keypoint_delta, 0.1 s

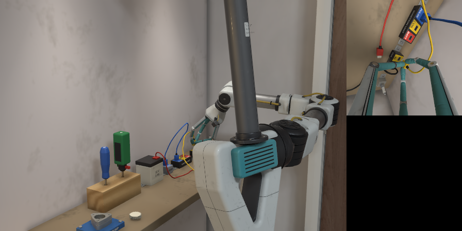R 87 518 1793, -50 80 33, -67 -60 44, 7, tips 0 -4 195, 12 2 198, -13 3 198. Base. Camera 590, 0 22 98, 100 2 0

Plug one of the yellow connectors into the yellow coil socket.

R501503500514512492487488510t500516493i467485484m533485484 B500500500
